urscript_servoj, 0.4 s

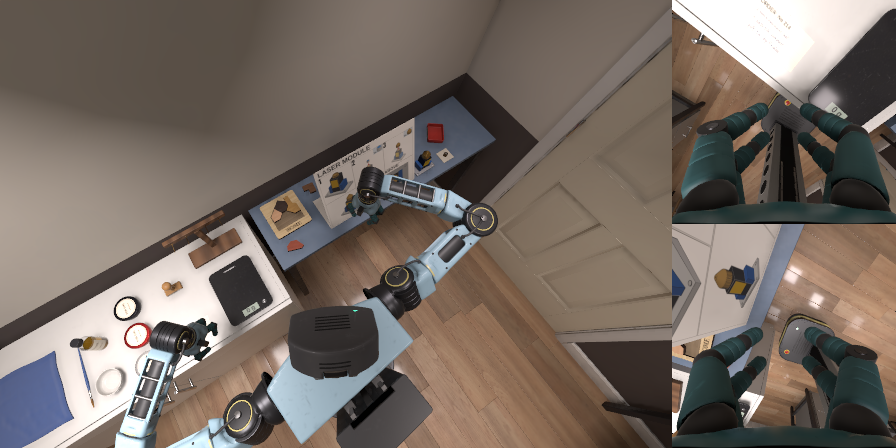R joints 55 95 -44 130 -81 96 16, 337 -352 205, 0 0 -100, -94 -35 0, 42, tips 19 -29 131, 19 29 131, -19 29 131, -19 -29 131. L joints 68 84 -63 136 -88 95 -6, 336 287 165, 0 0 -100, 54 -84 0, 32, tips 19 24 131, 19 -24 131, -19 -24 131, -19 24 131. Torso joints 679. Base. Camera 63 -14 1206, 28 -22 -93, -63 -78 0
servoj([0.9586, 1.6653, -0.7698, 2.2757, -1.4085, 1.6790, 0.2833]) # right
rq_move(159) # right
set_thumb([0.019, -0.029, 0.131]) # right
set_index([0.019, 0.029, 0.131]) # right
set_middle([-0.019, 0.029, 0.131]) # right
set_ring([-0.019, -0.029, 0.131]) # right
servoj([1.1799, 1.4667, -1.0983, 2.3743, -1.5364, 1.6571, -0.0981]) # left
rq_move(182) # left
set_thumb([0.019, 0.024, 0.131]) # left
set_index([0.019, -0.024, 0.131]) # left
set_middle([-0.019, -0.024, 0.131]) # left
set_ring([-0.019, 0.024, 0.131]) # left
set_torso([0.679])
set_base([0.000, 0.000, 0.0000])

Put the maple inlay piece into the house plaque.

servoj([0.9587, 1.6638, -0.7694, 2.2771, -1.4085, 1.6798, 0.2854]) # right
set_index([0.019, 0.030, 0.131]) # right
servoj([1.1795, 1.4686, -1.0985, 2.3743, -1.5365, 1.6561, -0.0995]) # left
set_base([-0.002, -0.111, -0.0017])
